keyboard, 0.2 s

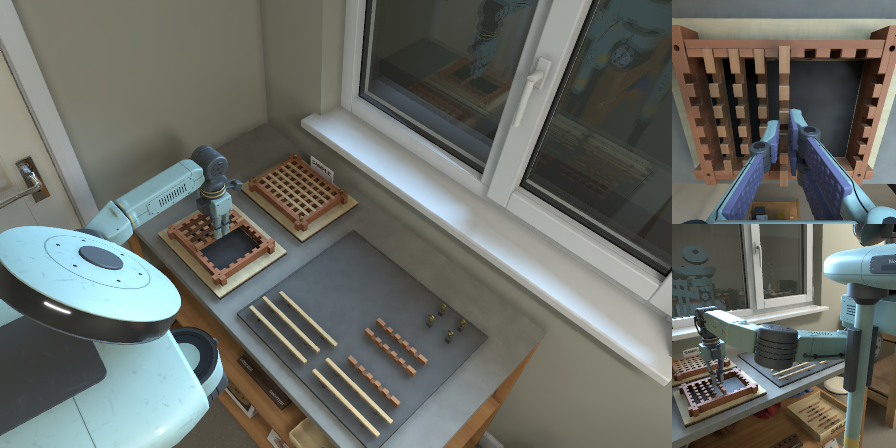R -281 1177 1018, -1 100 -1, 69 0 -72, 9. Base. Camera 1250, 3 75 66, 100 -4 0

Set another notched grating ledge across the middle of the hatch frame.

> f3 i1 l1 x9
